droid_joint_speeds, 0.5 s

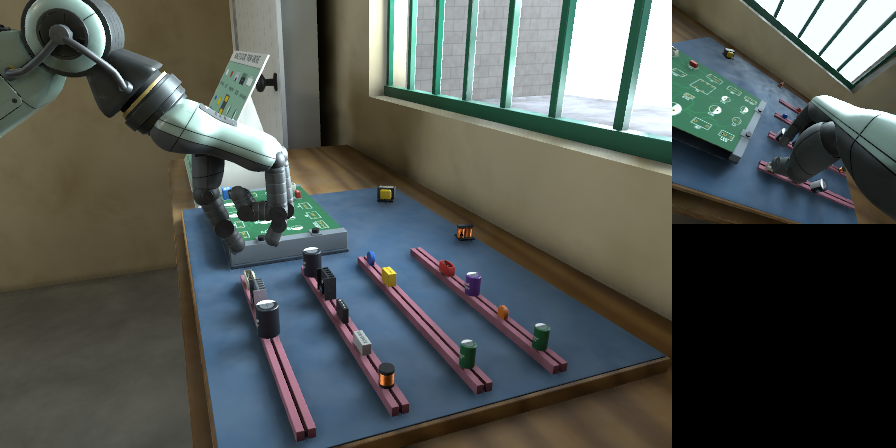R joints 2 -2 123 3 -80 -2, 559 12 81, 9 2 -100, 100 1 9, 10, tips 19 35 148, 21 77 150, 8 52 90, -13 48 80. Torso joints 696. Base. Camera 551 -527 291, 18 92 -35, 98 -19 -2

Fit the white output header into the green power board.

[0.09, -0.05, -0.05, 0.06, 0.08, -0.09, 0.91, 0.000, 0.000, 0.000, 0.000, 0.000, 0.000, 0.000, 0.000, 0.000, 0.000, 0.000, 0.000, 0.000, 0.000, 0.000, 0.000]
